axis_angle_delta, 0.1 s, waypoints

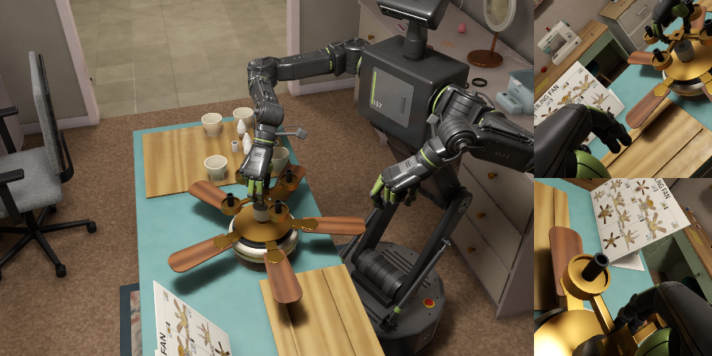R 568 -9 229, 0 0 -100, 87 49 0, 37, tips 14 19 124, 23 69 126, 5 72 125, -10 43 56, -22 42 51. L 434 346 368, 0 -1 -100, -82 57 0, 49, tips 15 -15 124, 24 -78 125, 6 -79 126, -9 -40 66, -22 -39 60. Base. Camera 1210 956 1220, -44 -64 -63, -81 59 -4

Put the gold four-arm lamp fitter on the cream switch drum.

right position: -0.1 0.1 -2.3; rotation: -0.05 -0.02 1.00 1.4; gripper: 2.3; thumb: 0.6 4.4 -1.7; index: -0.3 -2.4 -0.9; middle: 0.0 -2.2 -0.9; ring: 0.0 0.0 0.0; little: 0.1 -0.1 0.1
left position: 0.0 0.0 0.0; rotation: -0.43 -0.46 0.78 0.2; gripper: 4.9; thumb: 0.0 0.1 0.0; index: 0.0 0.0 0.0; middle: 0.0 -0.1 0.0; ring: 0.0 0.0 0.0; little: 0.1 0.1 -0.1
base: 0.0 0.0 0.0
